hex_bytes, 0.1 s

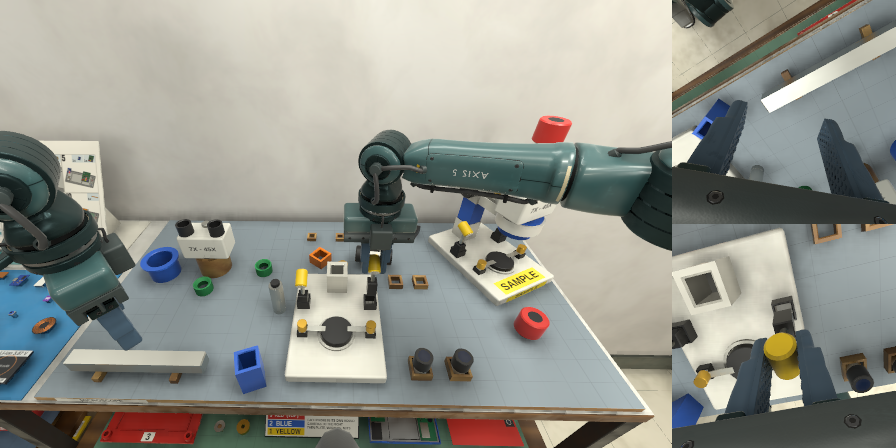R 68 384 378, 0 100 0, 100 0 -2, 20. L -274 328 224, 0 100 1, -72 -1 69, 58. Base. Head 0 38. Camera 1328, 0 61 79, 100 0 0

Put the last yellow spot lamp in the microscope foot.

7F8800827800800800E2F8008008008008008007A2800800800800800
